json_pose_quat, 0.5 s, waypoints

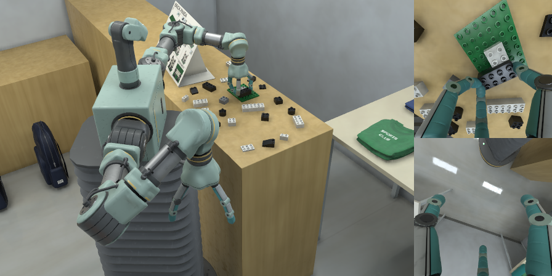R 277 -441 1246, 0 0 -100, 89 46 0, 142, tips 0 -82 147, 71 41 147, -71 41 147. L 363 531 986, 0 -1 -100, 84 54 0, 40, tips 0 65 146, 5 -8 144, -5 -8 144. Base. Camera 371 -1242 2048, -7 80 -59, 100 5 -5
{"right": {"position": [0.277, -0.441, 1.246], "rotation": [0.000, -0.518, -0.855, -0.002], "gripper": 0.142, "thumb": [0.000, -0.082, 0.147], "index": [0.071, 0.041, 0.147], "middle": [-0.071, 0.041, 0.147]}, "left": {"position": [0.363, 0.531, 0.986], "rotation": [0.003, 0.478, 0.878, -0.003], "gripper": 0.040, "thumb": [0.000, 0.065, 0.146], "index": [0.005, -0.008, 0.144], "middle": [-0.005, -0.008, 0.144]}, "base": [0.000, 0.000, 0.000]}

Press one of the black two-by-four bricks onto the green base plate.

{"left": {"position": [0.363, 0.531, 0.979], "rotation": [0.004, 0.478, 0.878, -0.002], "gripper": 0.025, "thumb": [0.000, 0.028, 0.143], "index": [-0.021, 0.013, 0.119], "middle": [0.020, 0.012, 0.120]}}
